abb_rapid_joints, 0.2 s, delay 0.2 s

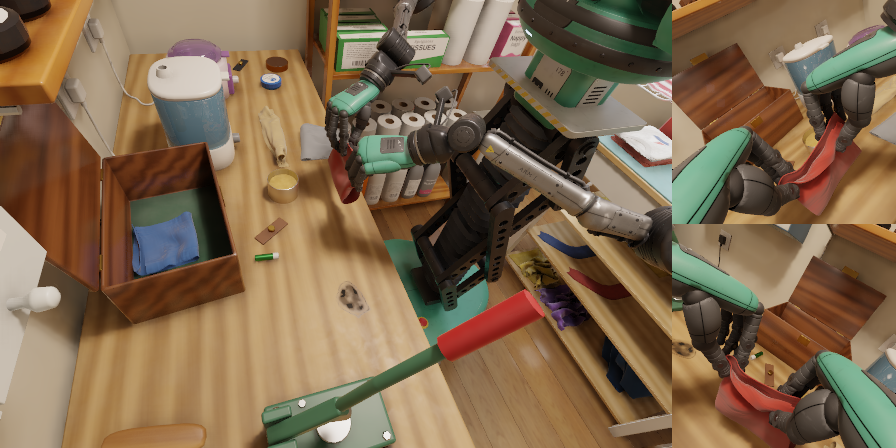R joints 33 46 -65 117 15 -48 61, 430 -33 155, 14 27 -95, 93 30 22, 3, tips 16 35 125, 22 55 127, 4 52 126, -13 48 122, -28 49 109. L joints 12 39 -41 120 18 -51 41, 425 51 157, 14 -28 -95, -93 29 -22, 0, tips 17 -37 126, 24 -53 126, 6 -50 127, -13 -47 122, -28 -48 109. Torso joints 441. Base. Camera 649 510 614, -24 -58 -78, -96 27 10
T_ROB_R: MoveAbsJ [33.1,46.0,-64.9,117.5,14.9,-48.1,61.0], vmax, fine, tool0;
T_ROB_R: g_MoveTo 2.9;
T_ROB_R: Set_thumb [15.7,35.2,125.0];
T_ROB_R: Set_index [21.7,54.6,126.9];
T_ROB_R: Set_middle [4.5,51.7,125.6];
T_ROB_R: Set_ring [-12.8,47.6,122.1];
T_ROB_R: Set_little [-27.8,49.5,108.7];
T_ROB_L: MoveAbsJ [11.7,38.8,-41.1,119.8,17.8,-51.1,41.1], vmax, fine, tool0;
T_ROB_L: g_MoveTo 0.0;
T_ROB_L: Set_thumb [17.0,-37.0,125.6];
T_ROB_L: Set_index [23.7,-52.8,126.5];
T_ROB_L: Set_middle [5.8,-49.6,126.9];
T_ROB_L: Set_ring [-12.7,-47.1,121.9];
T_ROB_L: Set_little [-27.8,-48.5,109.3];
Set_torso [441.4];
Set_base [0.0,0.0,0.0];

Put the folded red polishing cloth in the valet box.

T_ROB_R: MoveAbsJ [47.0,43.3,-63.6,111.6,34.0,-53.1,52.7], vmax, fine, tool0;
T_ROB_R: g_MoveTo 0.0;
T_ROB_R: Set_thumb [18.2,67.2,110.6];
T_ROB_R: Set_index [19.3,34.1,118.4];
T_ROB_R: Set_middle [4.8,43.8,121.6];
T_ROB_R: Set_ring [-12.7,47.6,121.6];
T_ROB_L: MoveAbsJ [26.3,35.3,-39.4,114.3,31.2,-61.1,36.1], vmax, fine, tool0;
T_ROB_L: Set_thumb [19.0,-70.3,110.5];
T_ROB_L: Set_index [18.6,-32.3,117.2];
T_ROB_L: Set_middle [5.1,-38.6,121.0];
T_ROB_L: Set_ring [-12.7,-47.6,121.6];
T_ROB_L: Set_little [-27.7,-49.2,109.3];
